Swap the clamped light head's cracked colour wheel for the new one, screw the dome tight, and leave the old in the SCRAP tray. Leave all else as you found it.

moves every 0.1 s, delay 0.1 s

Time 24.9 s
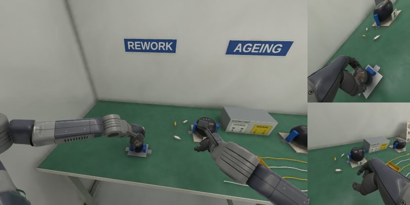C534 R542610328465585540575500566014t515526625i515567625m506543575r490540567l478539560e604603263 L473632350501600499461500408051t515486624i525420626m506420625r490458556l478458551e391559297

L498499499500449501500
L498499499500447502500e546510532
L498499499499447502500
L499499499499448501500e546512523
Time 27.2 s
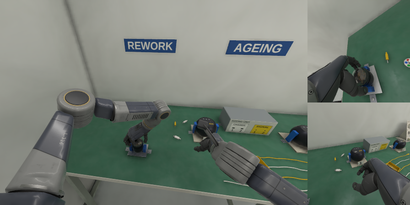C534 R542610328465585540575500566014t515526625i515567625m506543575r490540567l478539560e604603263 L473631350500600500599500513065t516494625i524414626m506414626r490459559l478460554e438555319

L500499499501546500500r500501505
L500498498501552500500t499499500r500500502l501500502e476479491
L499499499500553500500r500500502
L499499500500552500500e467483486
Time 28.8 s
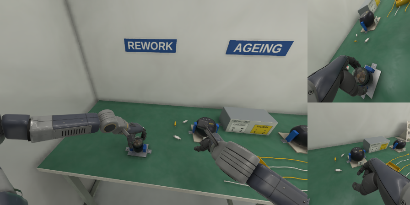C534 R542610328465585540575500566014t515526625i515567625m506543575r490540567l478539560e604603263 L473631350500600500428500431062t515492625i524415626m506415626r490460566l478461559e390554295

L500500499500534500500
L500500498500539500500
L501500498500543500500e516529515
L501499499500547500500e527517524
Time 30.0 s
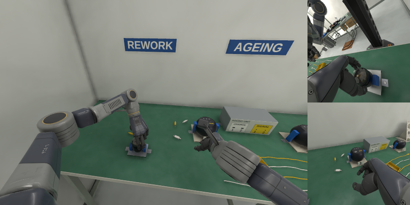C534 R542609328465585540575500566014t515526625i515567625m506543575r490540567l478539560e604602263 L473630350501600499455501589062t515492625i524415626m506415626r490460566l478461559e420573315

hold
hold
Lt500499500i500501500m500503500
Lt500496500i500503500m500505500
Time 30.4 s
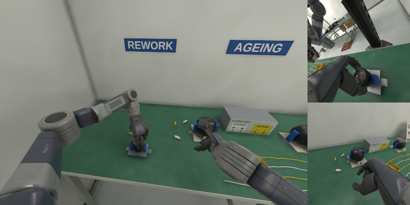C534 R542609328465585540575500566014t515526625i515567625m506543575r490540567l478539560e604602263 L473630350500600499455501589062t515492625i524415626m506415626r490460566l478461559e420572316

Lm500505500
Lt500496500i500504500m500506500
Lt500501500i500504500m500501500
Li500504500
Lt500497500i500501500m500503499
Lt501483498i499508499m500510498r500500498l501500499
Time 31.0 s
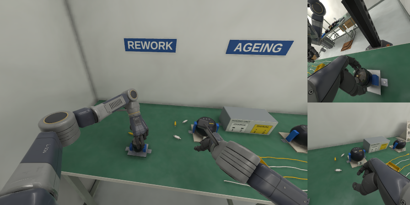C534 R542609328465585540575500566014t515526625i515567625m506543575r490540567l478539560e604602263 L473630350500600499455500589055t515490625i524419626m506419626r490460566l478461559e420572316

Lt502470495i499514498m500516496r500500497l501500497
Lt503465492i498517497m500518495
Li498517497r500500497l501500497
Lt503465491i498519496m499520494r500500497
Ll501499498e501506499
Lr500500497l500500498e502512499
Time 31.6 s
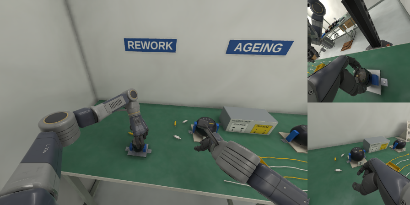C534 R542609328465585540575500566014t515526625i515567625m506543575r490540567l478539560e604602263 L473630350500600499455500589052t515487625i524421625m506420625r490460562l479461555e420572316

L499499499501490500500
L499499499501470500500r500499497l500500498e472508488
L499499499500454500500
L499499499500448500500
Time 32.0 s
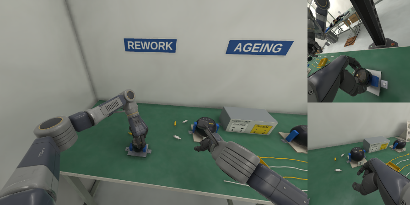C534 R542610328465585540575500566014t515526625i515567625m506543575r490540567l478539560e604602263 L473631350499600500438499579051t515487624i524421625m505421625r490460559l479461553e414577313

L499499500500447500500t502465491i498518497r499499498l500499499
L499499500500448499500e461506469
L499498499501449499500
L499498499501452500500r500498499l500499499
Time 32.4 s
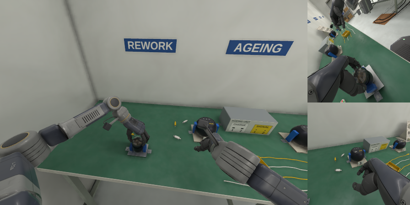C534 R542610328465585540575500566014t515526625i515567625m506543575r490540567l478539560e604603263 L473631350500600499401500513051t515487624i524421625m505421625r490459557l479460552e396582301

L499498499500456500500e481482484
L499498499500459500500
L499498499500462500500e494484496
L499498499500463500500
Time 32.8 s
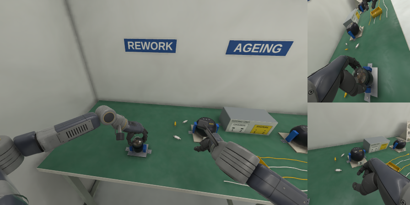C534 R542610328465585540575500566014t515526625i515567625m506543575r490540567l478539560e604603263 L473631350500600499414499448051t514487624i524421625m505421625r490457556l478459551e387576293

L499498499500463500500
L499498499501462501500
L499498499501459501500
L499498499500453500500
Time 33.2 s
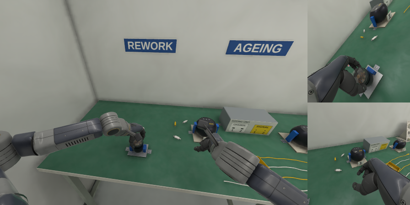C534 R542610328465585540575500566014t515526625i515567625m506543575r490540567l478539560e604603263 L473631350500600500455500411051t514487624i524421625m505421625r490457556l478459551e389573295

L499497499500449500500e537506531
L500497499500448500500
L500497499500448500500e546507529
L500497498500448501500e549497527
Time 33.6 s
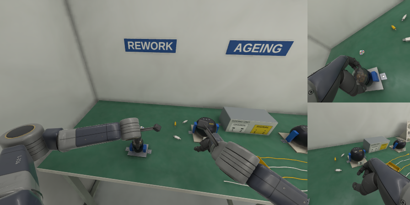C534 R542610328465585540575500566014t515526625i515567625m506543575r490540567l478539560e604603263 L473631350501600500526500403051t514487624i524421625m505421625r490457556l478459551e403577306

L500497498499448501500e547480524
L500497498499448501500e543469519
Re500500500 L499497498500448501500e542465514
L499497498500448500500e538467509
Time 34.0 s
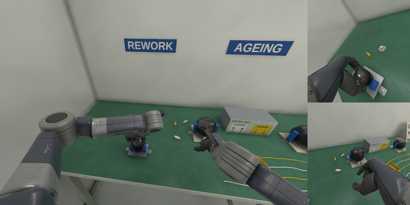C534 R542610328465585540575500566014t515526625i515567625m506543575r490540567l478539560e604603262 L473631350500600499587500450051t514487624i524421625m505421625r490457556l478459551e423571316

L500496498501458500500e528475504
L500498499500478500500e516490502
hold
hold
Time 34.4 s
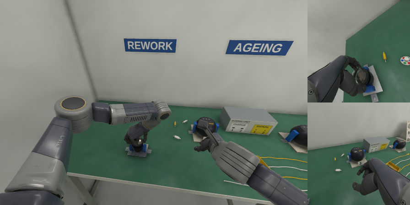C534 R542610328465585540575500566014t515526625i515567625m506543575r490540567l478539560e604603263 L473629350499600500600501506051t514487624i524421625m505421625r490457556l478459551e434560319

hold
L500495499e500494499
L499488499e501488499
L498478500500502500500e502475497
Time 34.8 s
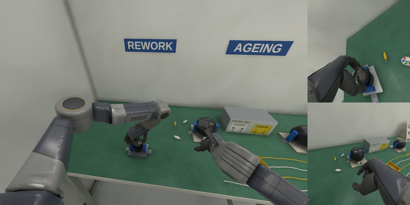C534 R542610328465585540575500566014t515526625i515567625m506543575r490540567l478539560e604603263 L473629350500600500600500507051t514487624i524421625m505421625r490457556l478459551e434559319

L495472502500503501500e502466494
L487479508500508504500e503467493
L478491514500514507500e499478494
L473498516501516508500e494487495
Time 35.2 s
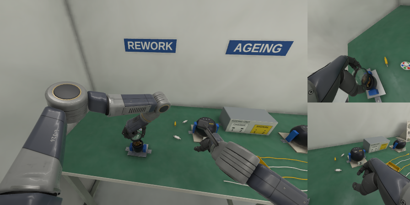C534 R542610328465585540575500566014t515526625i515567625m506543575r490540567l478539560e604603263 L470620352497600500600503500051t514487624i524421625m505421625r490457556l478459551e435547317

L473500516501516507500e490492496
L473499516502516507500e487497497
R497499500 L473500516502516507500e485499497
R486499503500497500500 L474500515503516507500
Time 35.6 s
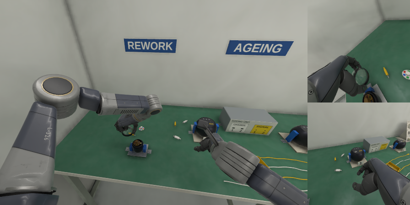C534 R542610328465585540575500566014t515526625i515567625m506543575r490540567l478539560e604603263 L458619360486599503596514476051t514487624i524421625m505421625r490457556l478459551e430543315

R473498507500493500500 L474500515503516507500
R461498511500490501500e484494527 L473500515503516507500t504465491i497519496m501519495
R454498514501488501500e481492530 L473500516504516507500e478503494
R451498514501487501500e477493529 L474500515505516506500e473508493
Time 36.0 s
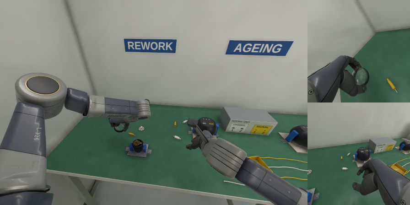C534 R532610331461585537569500573014t515526625i515567625m506543575r490540567l478539560e599601271 L446620367477597511585525454051t514487624i524421625m505421625r490457556l478459551e423540312

R450498514501487501500e475493527 L473501514505516506500e471509491
R451497515501488501500e474493525 L473500515505516506500e471508489
R452497515501488501500e474493523 L473500515506515505500e469511487
R452500514501487501500e474494520 L473500515506516505500e466516484
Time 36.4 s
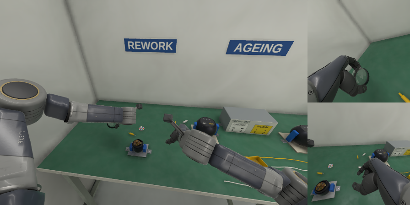C534 R510609338454584529554500584014t515526625i515567625m506543575r490540567l478539560e589598283 L435620375473593524569536437052t515488624i524421625m506421625r490457556l478459551e411543308

R452503514501488501500e473496517 L473500515506516505500e465518481
R455511514501491501500e474500513 L474500514507516504500e468516479
R461519512501493501500e476504509 L475500514507515504500e470516478
R473522508500496501500e483508504 L479500511506513503500e477513481
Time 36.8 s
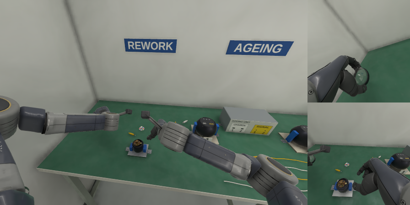C534 R489611344449583521538500592014t515526625i515567625m506543575r490540567l478539560e577596291 L423620382474589538550546427052t515488624i524421625m506421625r490457556l478459551e396550299

R485519504500498501500e490508500 L484499508505509502500t502464491i498518497
R495511502 L492499503503505501500
hold
hold
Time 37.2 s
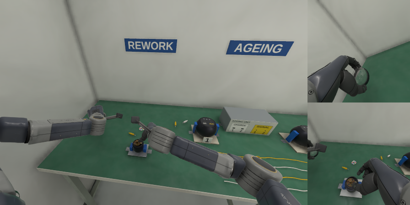C534 R480619347447583519534500594014t515526625i515567625m506543575r490540567l478539560e571598292 L416620387477585548537553424052t515488624i524421625m506421625r490457556l478459551e389553293

hold
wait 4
L501498499
R502499499 L502498499
L502498499
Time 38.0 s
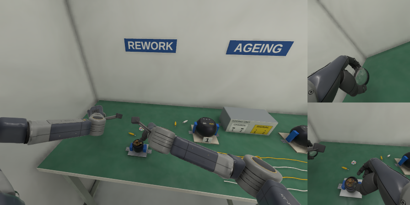C534 R480619347447583519534500594014t515526625i515567625m506543575r490540567l478539560e571598292 L416620387477585548537553424052t515488624i524421625m506421625r490457556l478459551e389553293

hold
hold
R495507501
R489515503
R486519504
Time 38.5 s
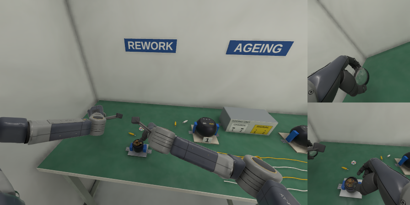C534 R480620348447583519534500594014t515526625i515567625m506543575r490540567l478539560e571599292 L416620387477585548537553424052t515488624i524421625m506421625r490457556l478459551e389553293

R487518503
R491513502
R495508501e495500501
R498504500
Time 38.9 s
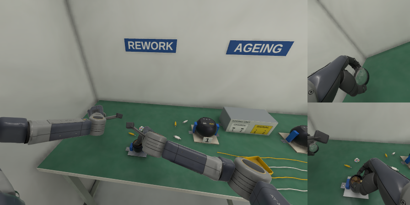C534 R474627350447583519534500594014t515526625i515567625m506543575r490540567l478539560e566602292 L416620387477585548537553424052t515488624i524421625m506421625r490457556l478459551e389553293

hold
hold
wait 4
Rt500506500i500495500
hold
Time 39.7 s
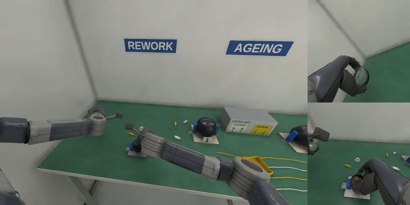C534 R474629350447583519534500594014t515526625i515567625m506543575r490540567l478539560e566602292 L416620387477585548537553424052t515488624i524421625m506421625r490457556l478459551e389553293

Rt499506500i500495500
Rt500505500i501495500
Rt500505500i501495500
Rt500505500i500495500
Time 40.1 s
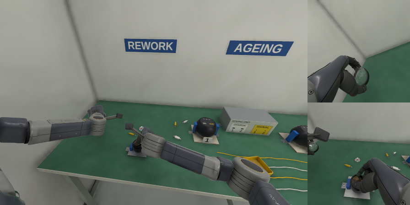C534 R474629350447583519534500594004t515533625i515561626m506543575r490540567l478539560e566602292 L416620387477585548537553424052t515488624i524421625m506421625r490457556l478459551e389553293

Rt500501500i500498500
Rt500505498i500495498m500500499r500500499l501500499
Rt501509496i502491496m500500497r500500497l501500497
Rt501510497 Lt501464491
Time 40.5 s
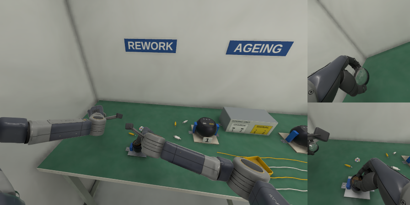C534 R474629350447583519534500594001t515535625i516558626m506543574r490540566l478539560e566602292 L416620387477585548537553424052t515488624i524421625m506421625r490457556l478459551e389553293

R500498499m500500497r500500497l501501497
R500494499i501492498m500500497r500500497l501501497
R501490499m500500497r500500497
R501487499
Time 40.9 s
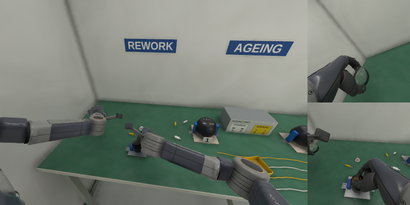C534 R473628350447583519534500594000t515536624i516558625m506544571r490540562l479540556e565601292 L416620387477585548537553424051t513487624i524421625m506421625r490457556l478459551e389553293

R504481498500501500500m500500497r500500497l500500498
R510473496500502500500e505488505
R523475493500504499500e513490501 Lt504464491
R538486488500507498500m500500497r500501498l500501498e523498494 L501498499
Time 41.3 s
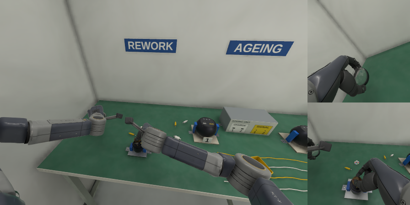C534 R475620349447583520536500593000t515536624i516558626m507544567r490540559l479540553e566598294 L416620387477585548537553424051t513487624i524421625m506421625r490457556l478459551e389553293

R547495485499510499500e529504488
R550498485499510499500e530506484
R550499486499510498500m500501498r500501499l500501499e530506482
R550499486499510498500e529507480
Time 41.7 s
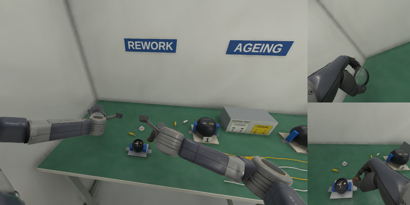C534 R494616344452584526547500588000t515536624i516558626m507544564r490541557l479541552e578598289 L416620387477585548537553424051t513487624i524421625m506421625r490457556l478459551e389553293

R550499486499510498500e528506479
R551500487498510498500r499501499e528505477 Lt505464491
R551501488498510498500e527504475
R551501489499510498500e526504472
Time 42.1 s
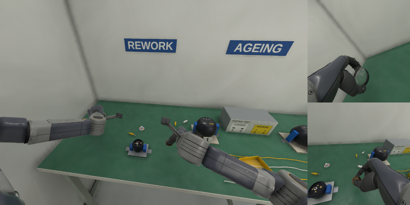C534 R516615339459585531560500580001t515536624i516558626m507545563r490542557l478542551e590601280 L416620387477585548537553424051t514487624i524421625m506421625r490457556l478459551e389553293

R550501489499511499500e524504471
R550501490498511499500e523503470
R550502491498510498500e521503469
R550502491499510498500e519503467
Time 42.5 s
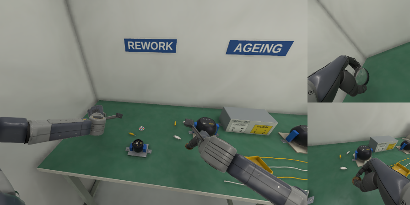C534 R538616335465587536572500569001t515536624i516558626m507545563r490542556l478542551e601603267 L416620387477585548537553424052t515488624i524421625m506421625r490457556l478459551e389553293

R551503492499510499500e517502466
R551503493498510499500e514501467
R550504493498510498500e511501469
R550504494499510498500e509500470
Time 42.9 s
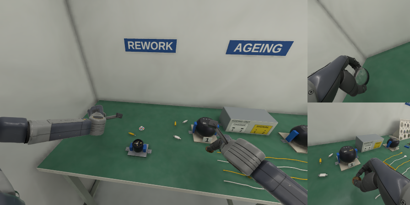C534 R561618332473588538582500558001t515536624i516558626m507545563r490542556l478542551e609604252 L416620387477585548537553424052t515488624i524421625m506421625r490457556l478459551e389553293

R550504495498510499500e508500472
R551504495498511499500e506500475
R551505496499511499500e504499478
R550506497499510499500e503499481
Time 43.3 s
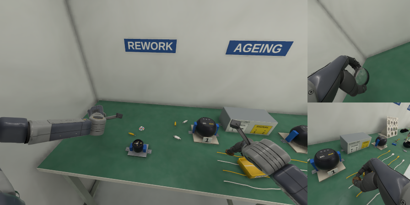C534 R583620330480590540590500544001t515536624i516558626m507545563r490542556l478542551e612604239 L416620387477585548537553424052t515488624i524421625m506421625r490457556l478459551e389553293

R550507497498510499500e503498484
R549508497498510499500e502499487
R540511498499508499500e500501490
R524517498500505499500e497506492
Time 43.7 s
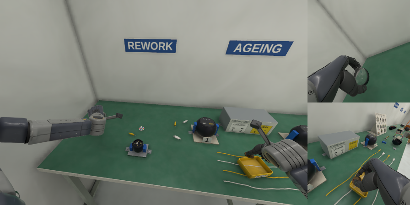C534 R606623329487591540595500530001t515536624i516558626m507545563r490542556l478542551e613604231 L416620387477585548537553424052t515488624i524421625m506421625r490457556l478459551e389553293

R510516499
R503508499500501500500
hold
hold
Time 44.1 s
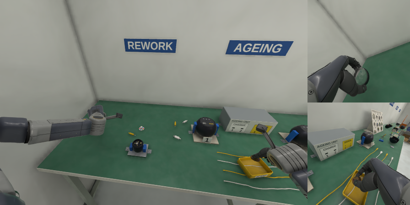C534 R612629329489591540597500526001t515536624i516558626m507545563r490542556l478542551e612606228 L416620387477585548537553424052t515488624i524421625m506421625r490457556l478459551e389553293

hold
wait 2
R498499499
hold
hold
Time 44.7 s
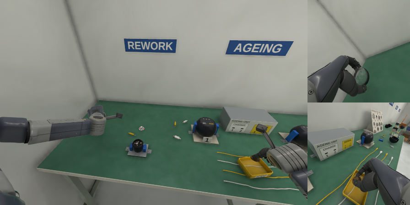C534 R612629329489591540597500525001t515536624i516558626m507545563r490542556l478542551e612606228 L416620387477585548537553424052t515488624i524421625m506421625r490457556l478459551e389553293

hold
R499510500
R498521500
R498525500e494510496
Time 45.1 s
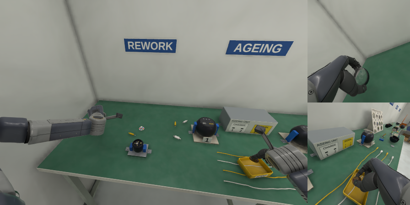C534 R612632329489591540597500525001t515536624i516558626m507545563r490542556l478542551e612607228 L416620387477585548537553424052t515488624i524421625m506421625r490457556l478459551e389553293

R499523499e495507496
R500518499
R500511499
R500505499
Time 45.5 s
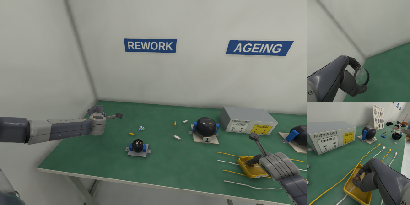C534 R611641329489591540597500525001t515536624i516558626m507545563r490542556l478542551e609610226 L416620387477585548537553424052t515488624i524421625m506421625r490457556l478459551e389553293

hold
hold
hold
Rt501504499i501496499
Rt501500500i500499500
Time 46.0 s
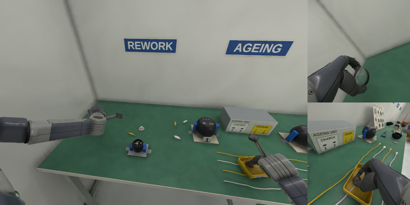C534 R611642329489591540597500525001t515536624i516558626m507545563r490542556l478542551e608611226 L416620387477585548537553424052t515488624i524421625m506421625r490457556l478459551e389553293

Rt500498500i500501500
Rt500497500i500503500
Rt500497500i500504500
Rt500493500i499508500m500500502r500499502l500499501
